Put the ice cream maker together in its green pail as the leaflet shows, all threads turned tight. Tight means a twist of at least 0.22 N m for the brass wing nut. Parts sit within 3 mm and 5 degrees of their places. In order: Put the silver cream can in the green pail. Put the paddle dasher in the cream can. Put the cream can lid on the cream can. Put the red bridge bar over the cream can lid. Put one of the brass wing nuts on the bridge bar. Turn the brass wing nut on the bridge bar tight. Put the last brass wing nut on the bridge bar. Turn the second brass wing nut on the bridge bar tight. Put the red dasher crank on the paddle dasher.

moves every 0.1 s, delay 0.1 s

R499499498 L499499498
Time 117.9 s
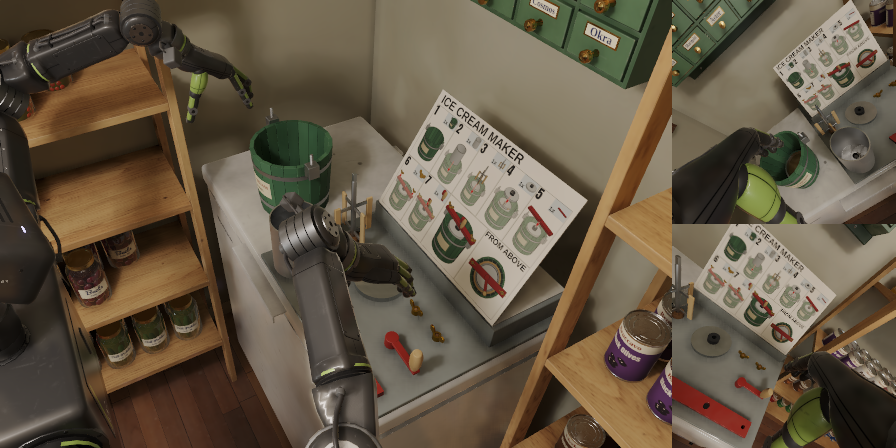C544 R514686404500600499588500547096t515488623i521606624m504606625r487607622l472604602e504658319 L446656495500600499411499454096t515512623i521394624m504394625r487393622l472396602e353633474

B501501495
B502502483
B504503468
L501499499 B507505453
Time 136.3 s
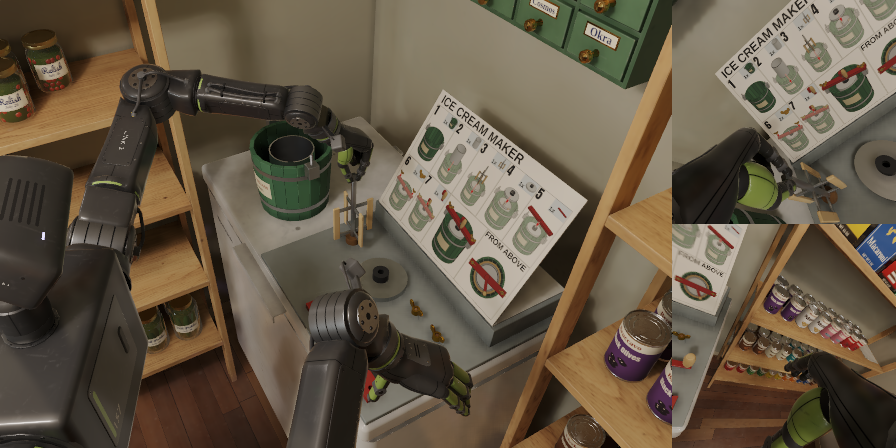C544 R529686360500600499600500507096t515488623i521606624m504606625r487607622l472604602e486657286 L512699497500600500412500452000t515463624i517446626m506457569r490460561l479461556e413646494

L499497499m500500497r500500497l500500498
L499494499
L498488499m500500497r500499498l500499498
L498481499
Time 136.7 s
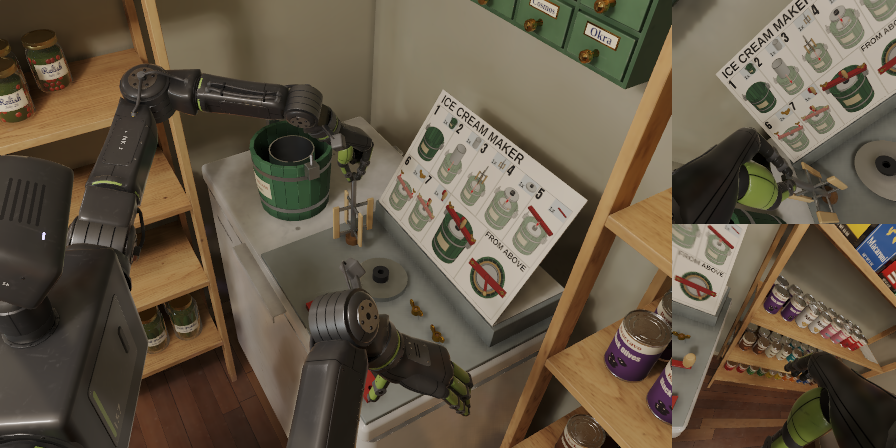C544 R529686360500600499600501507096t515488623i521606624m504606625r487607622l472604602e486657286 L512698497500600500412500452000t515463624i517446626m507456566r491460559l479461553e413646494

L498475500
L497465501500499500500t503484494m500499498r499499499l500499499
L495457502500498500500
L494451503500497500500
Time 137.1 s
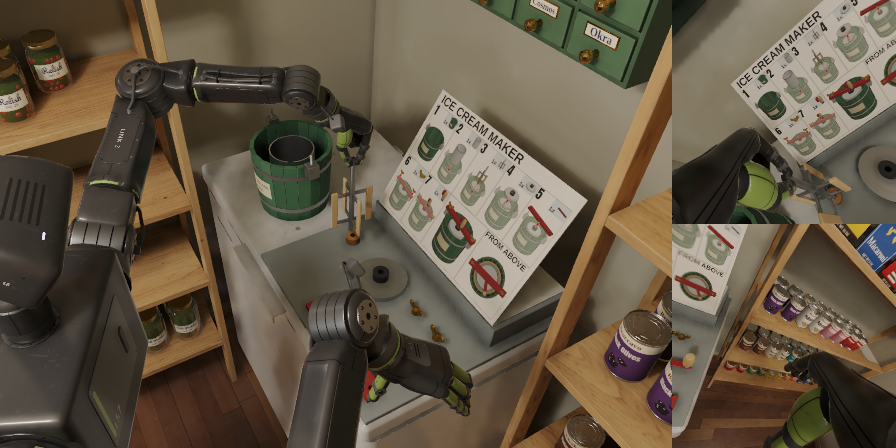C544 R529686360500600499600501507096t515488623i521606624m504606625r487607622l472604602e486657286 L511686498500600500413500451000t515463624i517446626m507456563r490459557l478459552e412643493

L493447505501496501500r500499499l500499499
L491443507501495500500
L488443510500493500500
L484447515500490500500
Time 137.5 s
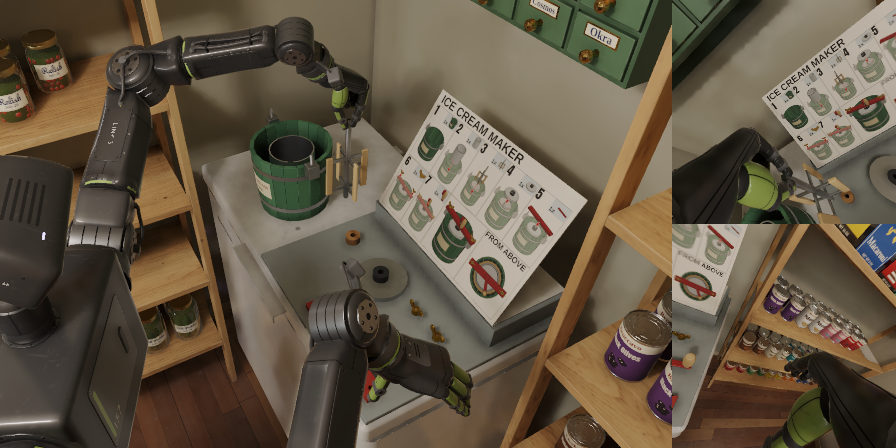C544 R529686360500600499600501507096t515488623i521606624m504606625r487607622l472604602e486657286 L508664501500600500416501446000t515463624i517446626m507455563r490458556l478458551e412634489

L479454521500487500500
L473465528500483500500
L468476534500479501500
L464487540500476501500
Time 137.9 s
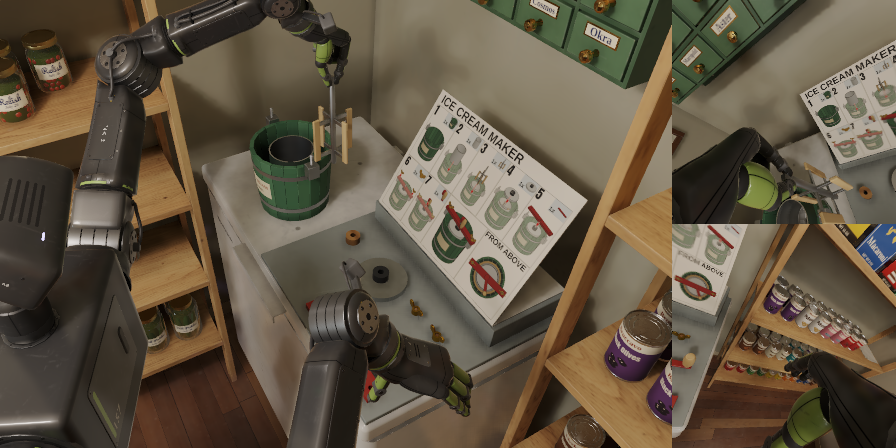C544 R529686360500600499600501507096t515488623i521606624m504606625r487607622l472604602e486657286 L499646512500600500430500429000t515463624i517446626m507455563r490458556l478458551e410627485

L462498542500474500500
L463508541501474500500
L465515539501476501500
L470519532501480501500t504484494r500499500
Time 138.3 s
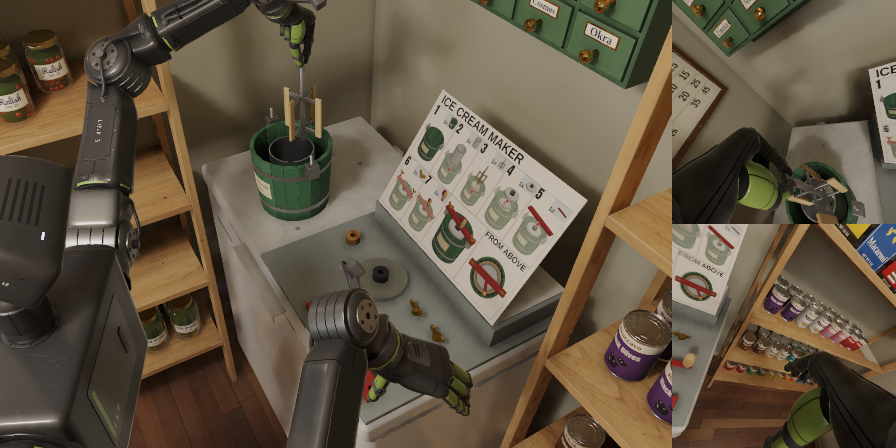C544 R529686360500600499600500507096t515488623i521606624m504606625r487607622l472604602e486657286 L483647530500600500461500408000t515463624i517446626m507455563r490458556l478458551e405628486

L476522525500484500500
L483520517500489500500
L489517511501493501500
L494511504501496501500
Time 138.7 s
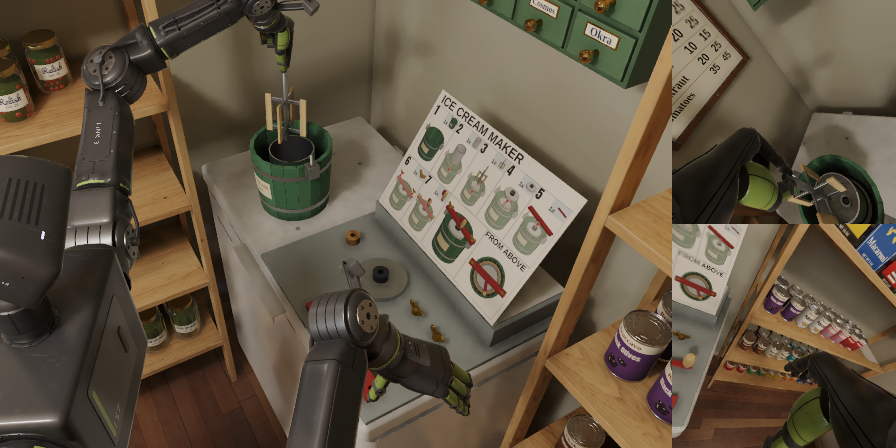C544 R529686360500600499600501507096t515488623i521606624m504606625r487607622l472604602e486657286 L474656540500600500481500402000t516463624i517446626m507455563r490457556l478458551e401633489

L498507500
L499502498
hold
hold
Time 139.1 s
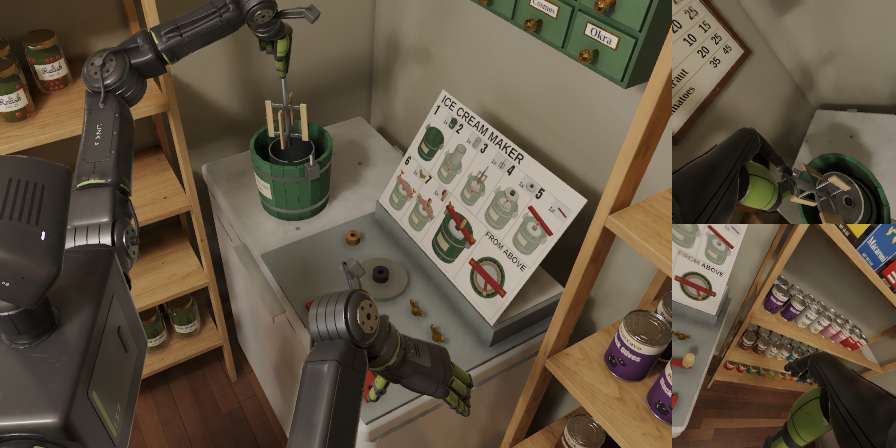C544 R529686360500600499600501507096t515488623i521606624m504606625r487607622l472604602e486657286 L473660541500600500484500401000t516463624i517446626m507455563r490457556l478458551e400636490

hold
L499500500
L499503501
L499507502
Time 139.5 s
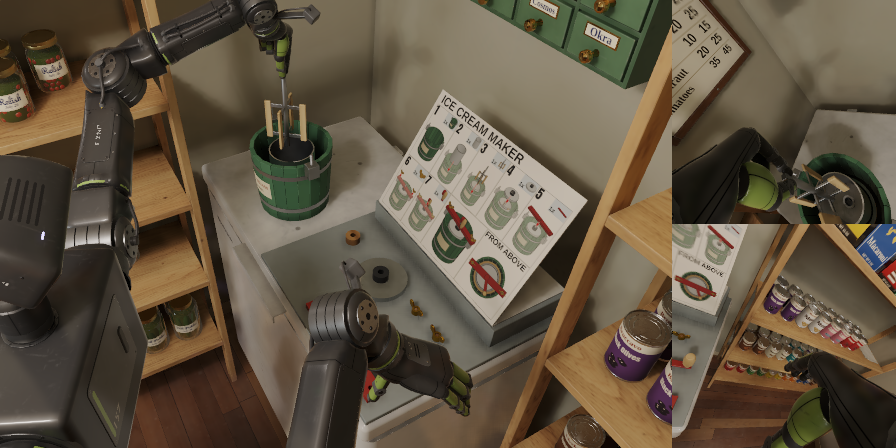C544 R529686360500600499600500507096t515488623i521606624m504606625r487607622l472604602e486657286 L473660542500600500484500401000t516463624i517446626m507455563r490457556l478458551e401636490

L499508502
L499507501
L499505500
L498503500
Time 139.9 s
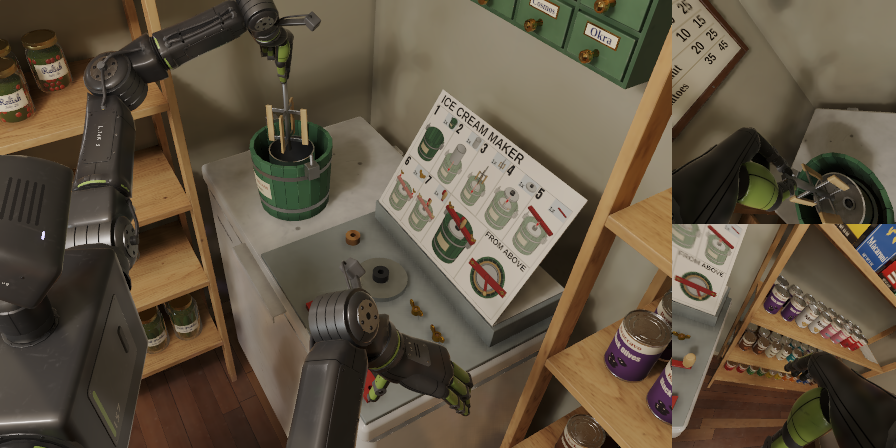C544 R529686360500600499600500507096t515488623i521606624m504606625r487607622l472604602e486657286 L474664543500600500484500401000t516463624i517446626m507455563r490457556l478458551e400638491

L498503499
L499503497
L501503496
L503501493
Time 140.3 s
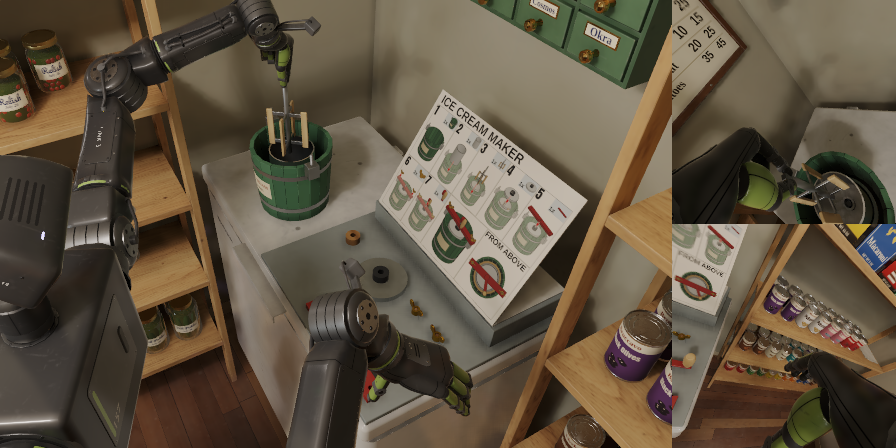C544 R529686360500600499600500507096t515488623i521606624m504606625r487607622l472604602e486657286 L474667543500600500483500401000t516463624i517446626m507455563r490457556l478458551e400640492

L505501488
L507501485
L508500483
L508499484
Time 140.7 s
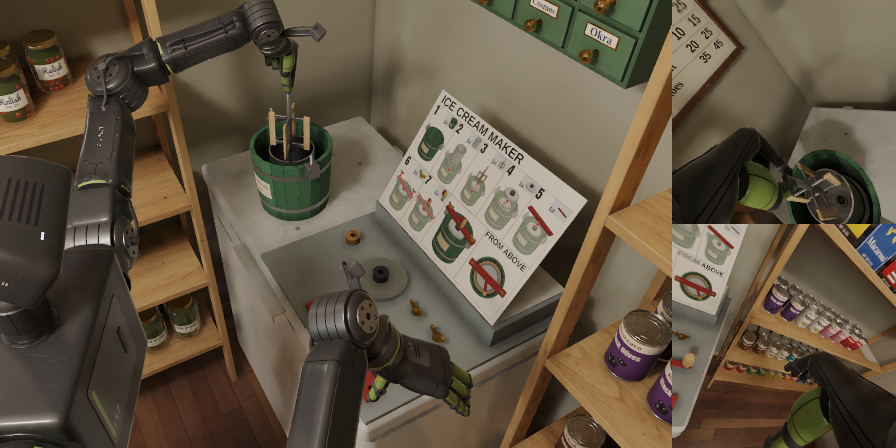C544 R529686360500600499600501507096t515488623i521606624m504606625r487607622l472604602e486657286 L477668537500600500484500401000t517463624i517446626m507455563r490457556l478458551e401639492

L506498485
L504497489
L502499493
L500503497
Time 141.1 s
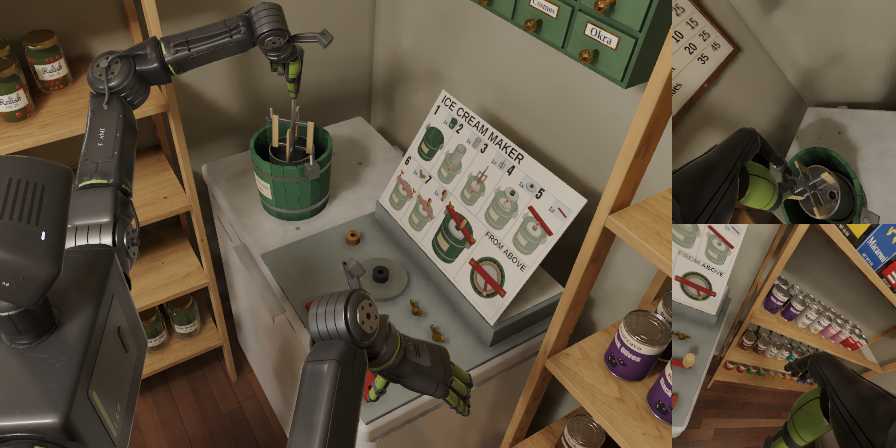C544 R529686360500600499600501507096t515488623i521606624m504606625r487607622l472604602e486657286 L479668533499600501484500401000t517463624i517446626m507455563r490457556l478458551e402638491

L498508500
L495512505
L493516508
L492523508
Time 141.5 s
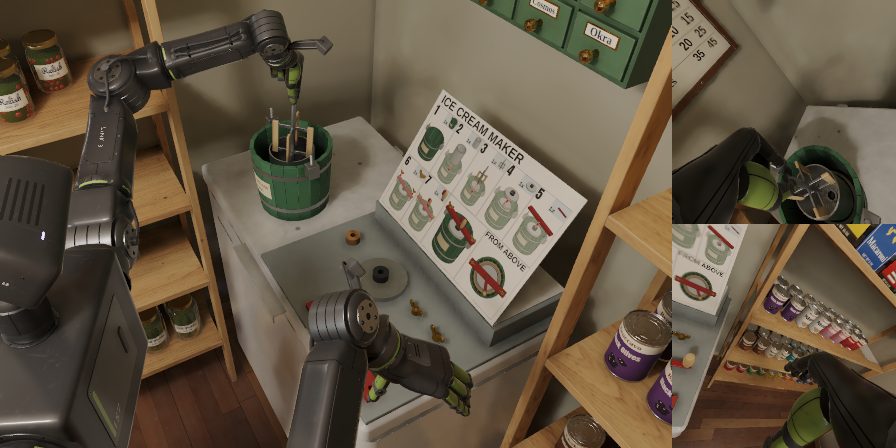C544 R529686360500600499600500507096t515488623i521606624m504606625r487607622l472604602e486657286 L479673535500600500484500401000t517463624i517446626m507455563r490457556l478458551e401640492

L492528506e492521507
L493530505e492520506
L494528505e494518505
L496525503e496512503
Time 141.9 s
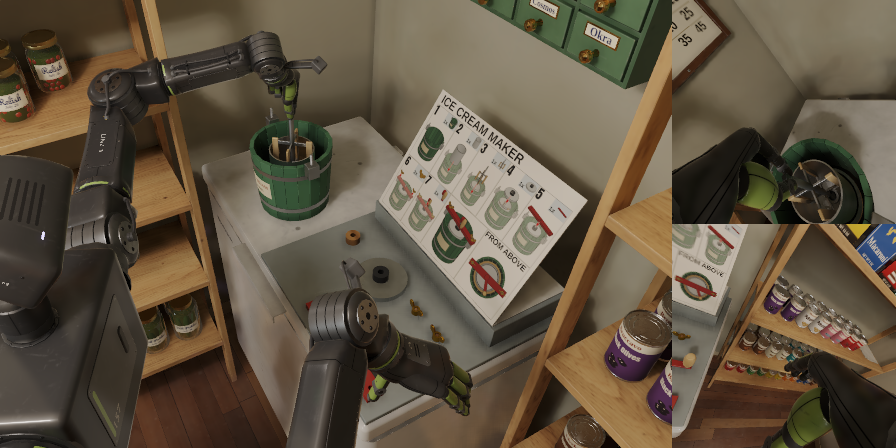C544 R529685360500600499600500507096t515488623i521606624m504606625r487607622l472604602e486657286 L476687538500600500483500401000t517463624i517446626m507455563r490457556l478458551e397651496

L498521500
L498515499
L499509498
L499503498
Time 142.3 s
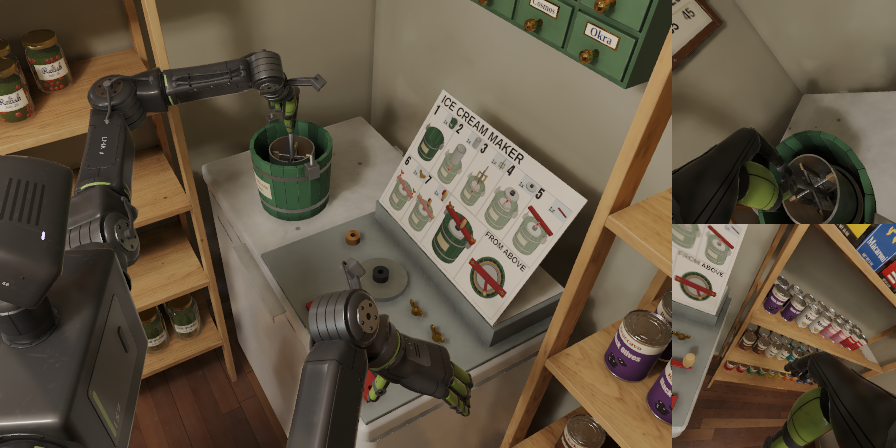C544 R529686360500600499600501507096t515488623i521606624m504606625r487607622l472604602e486657286 L475695539500600500483500401000t517463624i517446626m507455563r490457556l478458551e396652496

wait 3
Lt501492497i501508497
Lt500499500i500501500
L499497499t500502500i500498500
L499496499t500504500i500496500
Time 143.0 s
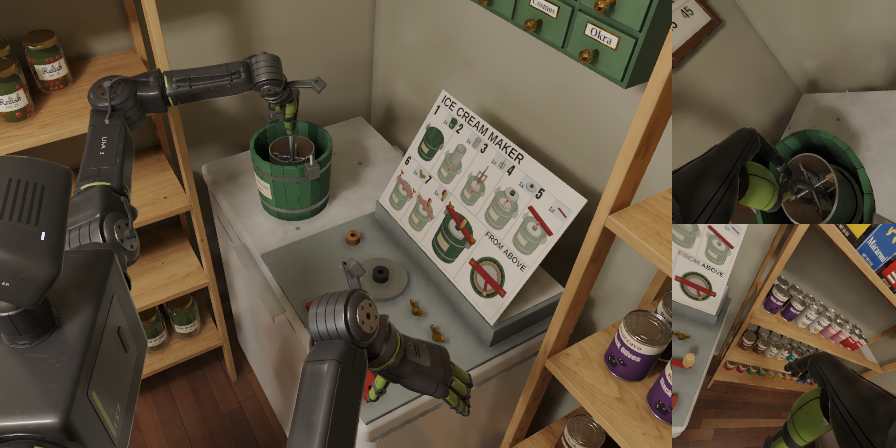C544 R529686360500600499600500507096t515488623i521606624m504606625r487607622l472604602e486657286 L475695539500600500484500401000t517464624i517445626m507455563r490457556l478458551e396653496

L498489499t500510500i499488499m500501503r500501502l500501501
L498482498t499513500i498485499m500500504r500501504l501503503
L499479498t499508500i498489500m500502505l500501504
L499482499i499496500m500501507r500501506l500501503
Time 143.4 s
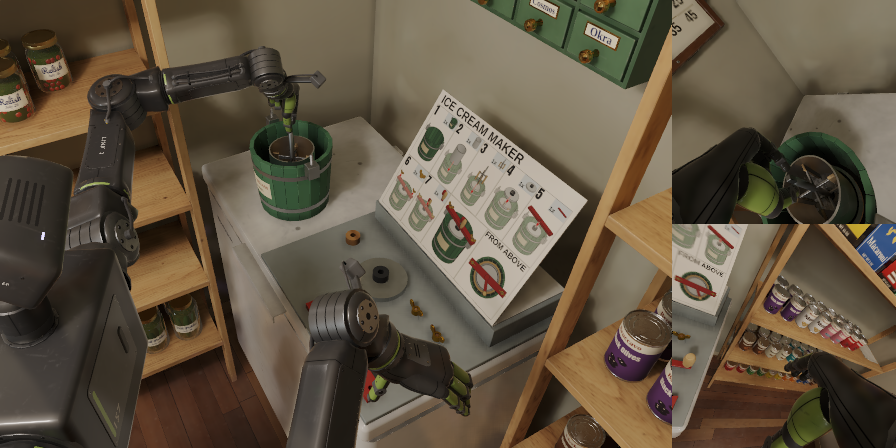C544 R529686360500600499600500507096t515488623i521606624m504606625r487607622l472604602e486657286 L475691539500600500484500401013t516474625i516434625m507456565r490458558l478459552e396652496

L499489499m500500506l501501505
Lm500499505r500501505
Lr500500502l501500504
Lr500500502
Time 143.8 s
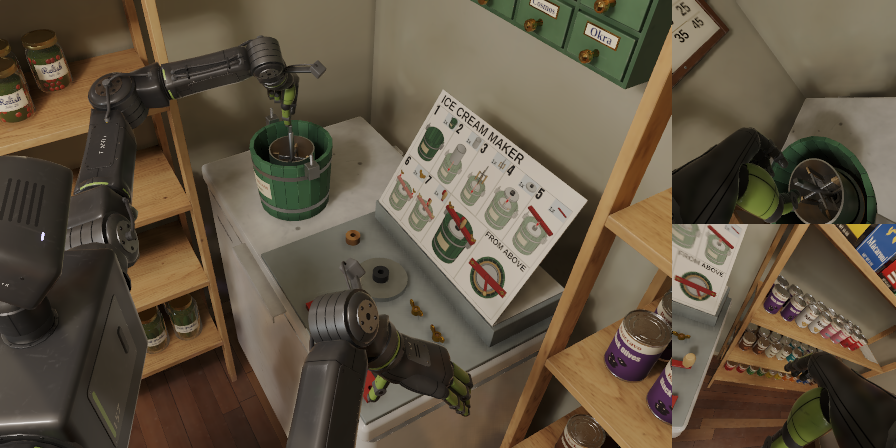C544 R529686360500600499600500507096t515488623i521606624m504606625r487607622l472604602e486657286 L475687539500600500484500401018t516477625i515430625m507457573r490460565l479461558e397651496

Ll500500501
Lt499503500i500495501m499500504r500501501
Lt499514502i500484502m499496521r500503512l500501504
Lt500526501i503474501m498475543r498492537l501500525
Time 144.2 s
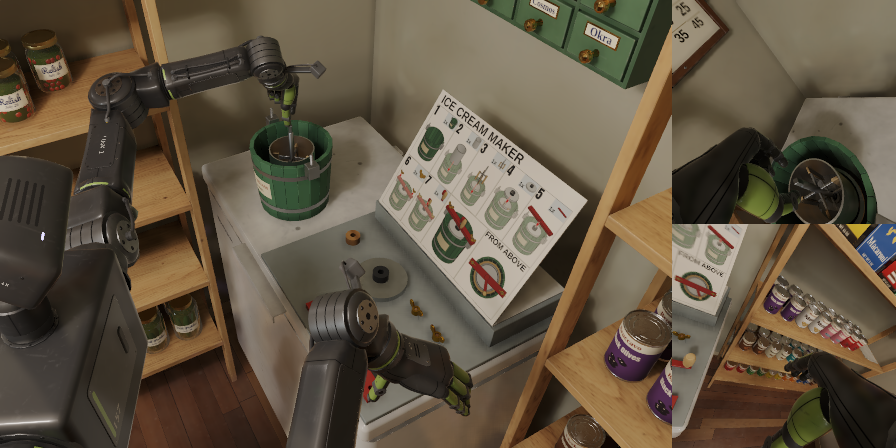C544 R529686360500600499600500507096t515488623i521606624m504606625r487607622l472604602e486657286 L475687539500600500484500401022t515479625i516426626m506457577r490460567l479461560e397651496

Lt500529498i503475498m497452543r497460553l497477545
Lt500521496i505481496m499444526r496435539l492442538
Lm500468509r499444515l492441516
Li502493498m501482500r501476500l497465498
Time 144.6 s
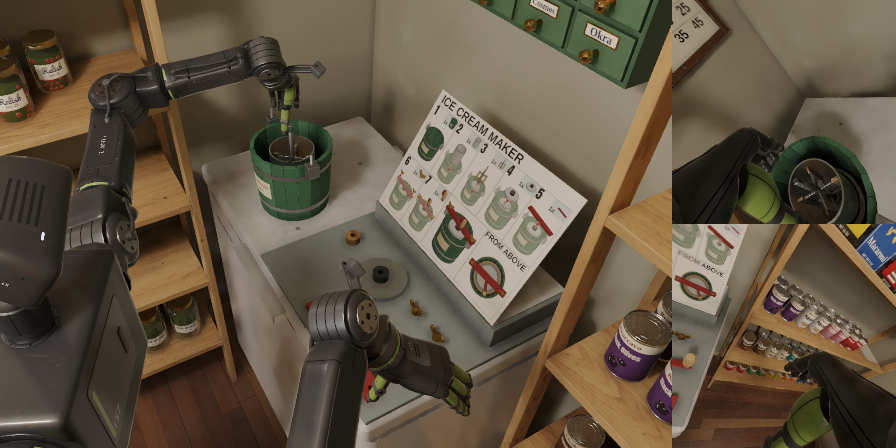C544 R529686360500600499600500507096t515488623i521606624m504606625r487607622l472604602e486657286 L475687539500600500483500401093t515510624i520400626m504404626r487411624l473422609e397651496

Lr501490498l500486495
Lm500495499l501495498
Ll500496498
Lt500496501i500502501m500503500r500502500l500499500
